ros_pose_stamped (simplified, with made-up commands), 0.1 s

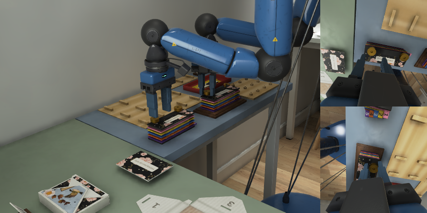R 329 132 71, 0 0 -100, 92 38 0, 26. L 310 381 92, -1 0 -100, 1 -100 0, 45. Base. Camera -392 1066 504, 66 -65 -38, -71 -70 -6
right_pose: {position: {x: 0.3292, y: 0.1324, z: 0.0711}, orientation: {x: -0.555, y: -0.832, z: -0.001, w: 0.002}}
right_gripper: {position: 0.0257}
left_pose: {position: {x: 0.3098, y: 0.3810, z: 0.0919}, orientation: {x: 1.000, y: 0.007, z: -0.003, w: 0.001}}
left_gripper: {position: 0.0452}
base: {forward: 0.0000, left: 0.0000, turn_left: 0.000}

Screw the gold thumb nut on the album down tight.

right_pose: {position: {x: 0.3293, y: 0.1324, z: 0.0718}, orientation: {x: -0.735, y: -0.678, z: -0.001, w: 0.002}}
right_gripper: {position: 0.0002}
left_pose: {position: {x: 0.3096, y: 0.3808, z: 0.0922}, orientation: {x: 1.000, y: 0.007, z: -0.002, w: 0.001}}
base: {forward: -0.0001, left: 0.0001, turn_left: 0.000}
